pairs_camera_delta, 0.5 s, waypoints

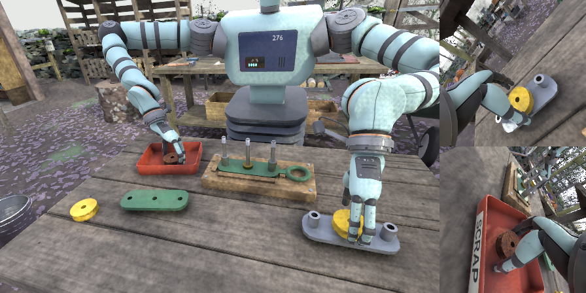R -140 35 674, 1 91 42, 73 28 -63, 69, tips 13 -4 104, 18 78 105, 3 77 105. L 229 125 392, 7 86 50, 28 -50 82, 72, tips 13 3 105, 18 -82 105, 3 -82 105. Base. Camera 377, -7 -86 -50

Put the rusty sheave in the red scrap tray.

R: position x=+1 y=-6 z=-4 grip=-2 thumb thumb_x=+0 thumb_y=+4 thumb_z=+1 index index_x=+0 index_y=+2 index_z=+0 middle middle_x=+0 middle_y=+3 middle_z=+0 | L: position x=+1 y=+0 z=+0 grip=+1 thumb thumb_x=+0 thumb_y=+0 thumb_z=+0 index index_x=+0 index_y=+0 index_z=+0 middle middle_x=+0 middle_y=+0 middle_z=+0 | base forward=+0 left=+0 turn_left=+0.0
